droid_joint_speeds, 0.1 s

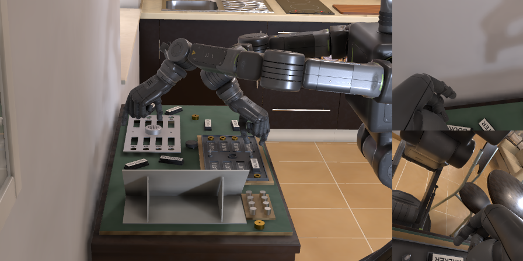R joints 85 10 -87 77 122 -92 -91, 372 37 95, -5 0 -100, -94 35 5, 14, tips 15 26 124, 15 67 125, 7 43 69, -10 41 61, -22 40 55. L joints 102 13 -102 59 70 -64 81, 691 66 167, 7 -19 -98, -92 -38 1, 62, tips 15 6 124, 15 -99 126, 6 -43 74, -10 -40 66, -21 -39 59. Torso joints 281. Base. Camera 607 1761 804, -4 -93 -37, -100 3 3

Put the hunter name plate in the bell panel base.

[0.04, 1.17, 0.09, 1.00, -0.14, 0.85, 1.22, 0.86, 0.000, 0.000, 0.000, 0.000, 0.000, 0.000, 0.000, 0.000, 0.000, 0.000, 0.000, 0.000, 0.000, 0.000, 0.000, -0.42, -0.24, -0.17, -0.28, -0.43, 0.22, 0.95, 0.35, 0.000, 0.000, 0.000, 0.000, 0.000, 0.000, 0.000, 0.000, 0.000, 0.000, 0.000, 0.000, 0.000, 0.000, 0.000, -0.003, 0.000, 0.000, 0.00]
